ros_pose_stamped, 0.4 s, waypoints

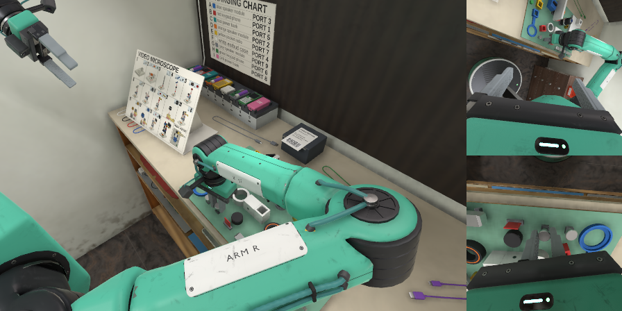R 476 -190 43, 0 -1 -100, 7 100 -1, 20. L 405 146 406, 13 -64 -76, -17 -77 62, 110. Camera 132 -470 651, 62 40 -68, 52 -85 -3
right_pose: {position: {x: 0.4764, y: -0.1898, z: 0.0430}, orientation: {x: -0.037, y: -0.999, z: 0.003, w: 0.000}}
right_gripper: {position: 0.0205}
left_pose: {position: {x: 0.4053, y: 0.1457, z: 0.4060}, orientation: {x: 0.935, y: -0.060, z: 0.090, w: 0.337}}
left_gripper: {position: 0.1100}

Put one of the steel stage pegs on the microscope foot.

right_pose: {position: {x: 0.4885, y: -0.2381, z: 0.0853}, orientation: {x: -0.223, y: -0.975, z: 0.003, w: 0.001}}
right_gripper: {position: 0.0000}
left_pose: {position: {x: 0.4050, y: 0.1460, z: 0.4061}, orientation: {x: 0.935, y: -0.060, z: 0.091, w: 0.337}}
